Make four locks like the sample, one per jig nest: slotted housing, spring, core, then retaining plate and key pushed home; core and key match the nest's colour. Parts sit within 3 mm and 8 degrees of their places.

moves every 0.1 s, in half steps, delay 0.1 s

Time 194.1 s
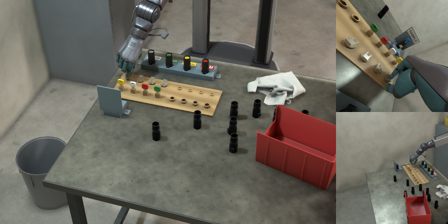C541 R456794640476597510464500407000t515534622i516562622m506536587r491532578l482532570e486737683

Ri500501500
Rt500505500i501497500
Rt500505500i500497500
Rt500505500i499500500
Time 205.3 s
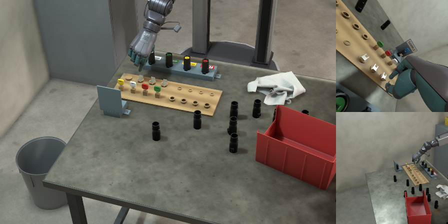C541 R467789637476597509465500406001t515533622i516561622m506537587r491531578l481532571e495733682

R498510492
R500500500500500500500
hold
hold
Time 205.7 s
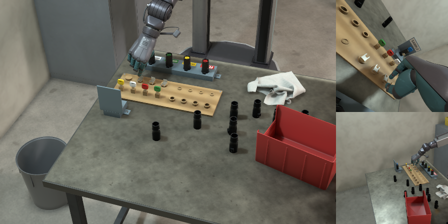C541 R467790637476597510465500406001t515533622i516561622m506537587r491531578l481532571e495734681

R498506500500502500500
R500514500
R500516500500502500500
R500514500
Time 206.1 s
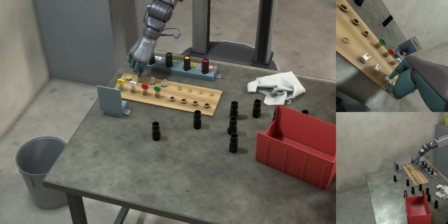C541 R467792637476597510464500407001t515533622i516561622m506537587r491531578l481532571e495736681

R498510500
hold
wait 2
Rt500503500i500497499
R500500498500498500500t500505500i501495499
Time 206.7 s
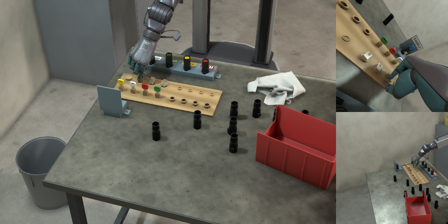C541 R467794637476597510463500407000t515534622i516561622m506537587r491531578l481532571e495737681

Ri500497499
R500500500500500500500t500504500i499504501
R500500500500502500500t500504500i500503501
Rt500504500i499505501
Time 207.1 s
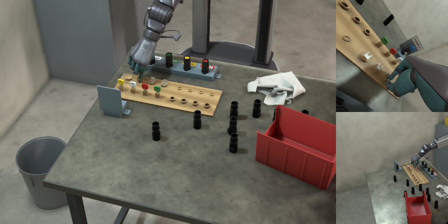C541 R467794637476597510464500407000t515539622i516561622m506537587r491531578l481532571e495737681

Rt500504500i500499500
Rt499505500i500496499
hold
Ri501496499
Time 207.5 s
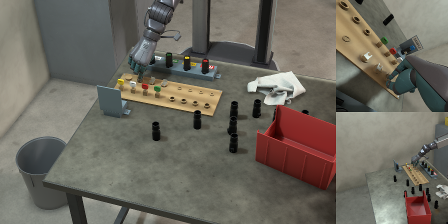C541 R467794637476597510463500407000t515540623i516558621m506538587r491531578l481532571e495737681

Rt500504499i501497499
R498502500i501497499
Ri501497499
Ri501497499
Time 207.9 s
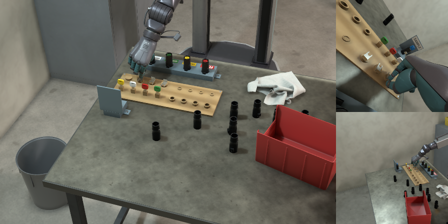C541 R467794637476597510463500407000t516540623i517555620m506538588r491531578l481532571e495737681

Ri501497499
Ri501497499
hold
hold
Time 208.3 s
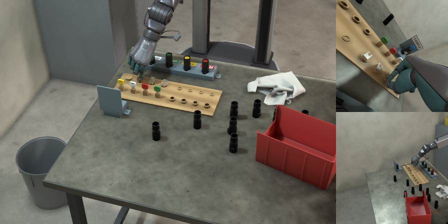C541 R467794637476597510463500407000t516540623i518554620m506538588r491531578l481532571e495737681

hold
Ri500499500
hold
hold
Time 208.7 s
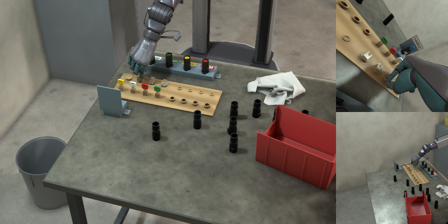C541 R467794637476597510463500407000t516540623i518554620m506538587r491531578l481532571e495737681

hold
R500486500
R502470502
R515460515
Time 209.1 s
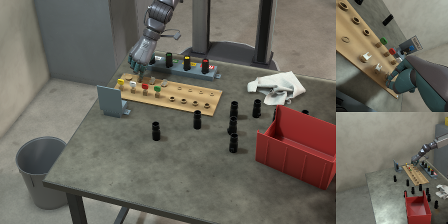C541 R467791637476597510463500407000t516540623i518554620m506538587r491531578l481532571e495735681

R530454533498502500500
R546444548
R557440555498502500500
R565450565498504502500
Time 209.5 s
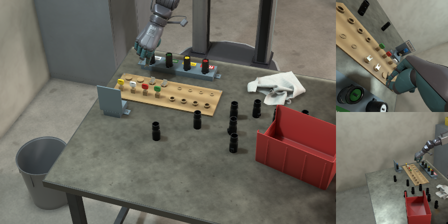C541 R476779646476597508462498407000t516540623i518554620m506538587r491531578l481532571e505725691

R570470573498504502500
R574486576498504500500
R572502572498504500500
R555534553
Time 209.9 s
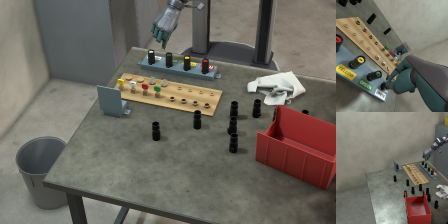C541 R491775662474596507459495409000t516540623i518554620m506538587r491531578l481532571e520721708

R536562530500502500500
R514560501
R497542484
R493520484
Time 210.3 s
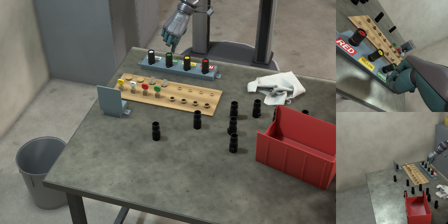C541 R495786665474596507459495409000t516540623i518554620m506538587r491531578l481532571e524730710

hold
R500500500
hold
hold
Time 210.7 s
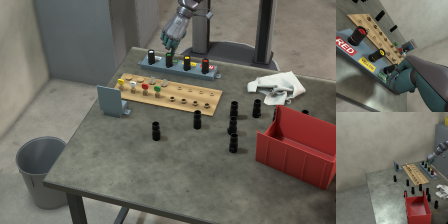C541 R495787664474596507459495409000t516540623i518554620m506538587r491531578l481532571e523731710

hold
R496502496500506500500
R494502492500518500500
R495504490500520500500
R498504492500512500500
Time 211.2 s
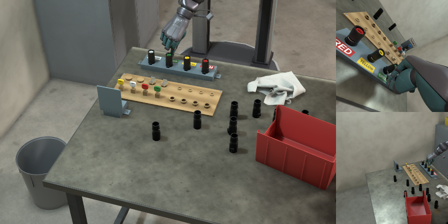C541 R495787663475596509451495413000t516540623i518554620m506538587r491531578l481532571e524732707

R498504494
R498504496i501497499
R498504494
R498502492i501497499
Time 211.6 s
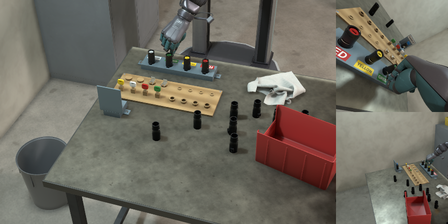C541 R494788662475596510449495414000t516540624i519554620m506538587r491531578l481532571e524732705

R495498490i501497499
R496498492i501497499
R498500498i500497499
hold
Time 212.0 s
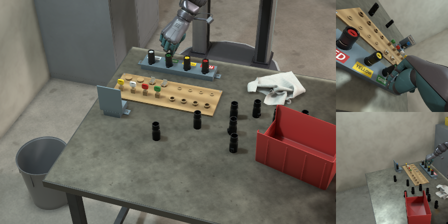C541 R494788661475596510449495414000t515538624i520551619m506537587r491531578l481532571e524732704

R498502500
hold
hold
hold
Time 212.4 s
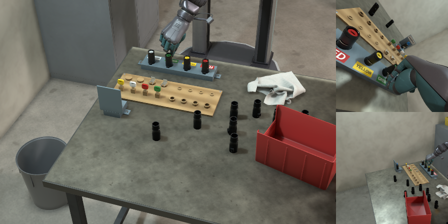C541 R494788661475596510449495414000t515538624i520551619m506537587r491531578l481532571e524732705

hold
R500502504
R503500510500498500500
R503498510500496500500
R502496506500494500500i500497499
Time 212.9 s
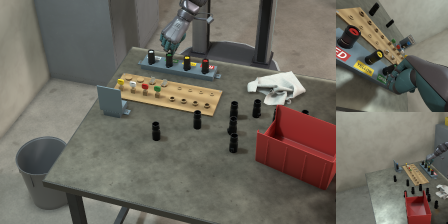C541 R495788663475596509449495414000t515538624i519551619m506537587r491531578l481532571e525732706

R500496502
hold
hold
hold
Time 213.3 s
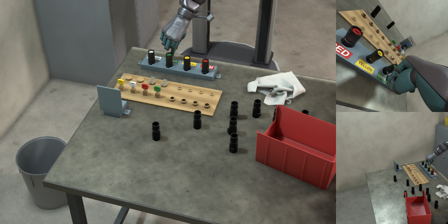C541 R495787663475596509451495413000t515538624i519551619m506537587r491531578l481532571e524731707

Ri500499500
hold
hold
hold
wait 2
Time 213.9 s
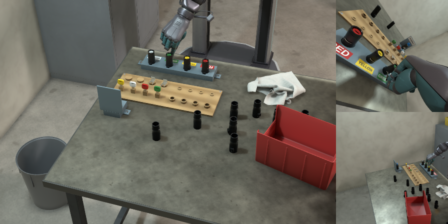C541 R495787663475596509451495413000t515538624i519551620m506537587r491531578l481532571e524731707

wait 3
R498502496504506496500
R496504492512518491500
R493504490514520491500
R496502492508512496500
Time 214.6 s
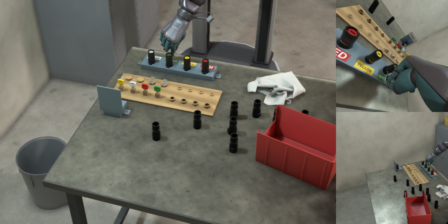C541 R494788662480597517443503418000t515538624i519551620m506537587r491531578l481532571e524730701

R496502494
R496506496
R496506494
R496500492
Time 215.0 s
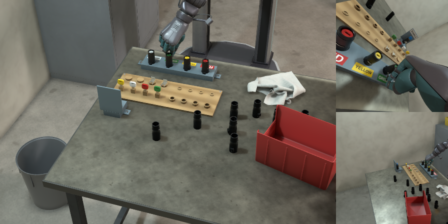C541 R494789661481596518442504419000t515538624i519550619m506537587r491531578l481532571e523731700

R498500500
R500504502i500501500
hold
hold
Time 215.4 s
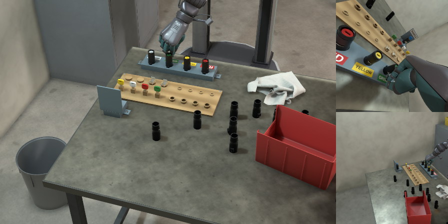C541 R494789662481596518442503419000t515538624i519550620m506537587r491531578l481532571e523731700

R498500498i500499500
hold
hold
R500498504
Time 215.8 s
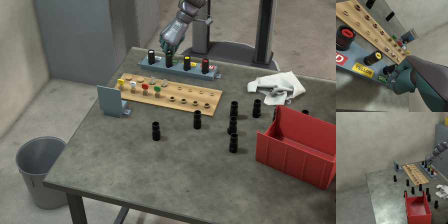C541 R494789661481596518442503419000t515538624i519550619m506537587r491531578l481532571e523731700

R503494510
hold
R500498504
hold
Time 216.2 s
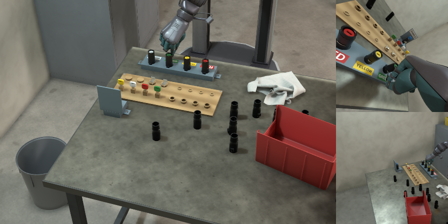C541 R495788663481596518442503419000t515538624i519551620m506537587r491531578l481532571e524730701

hold
R500476506
R496452508
R477442489
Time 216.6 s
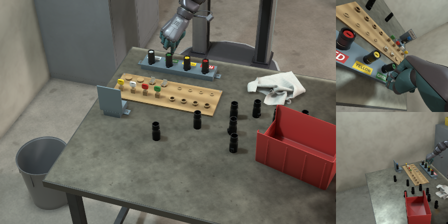C541 R495783664481596518442503419000t515538624i519551620m506537587r491531578l481532571e524726703

R456448460500502500500
R439474439500502502500
R428506430498504502500
R426530430
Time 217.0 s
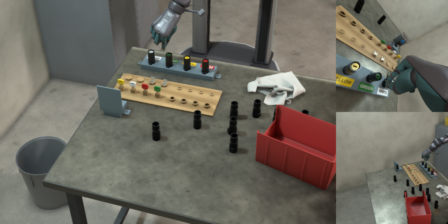C541 R483777653481596518440503420000t515538624i519551620m506537587r491531578l481532571e514722691

R428546432498502502500
R433554435498502502500
R439558441496502502500
R456554458
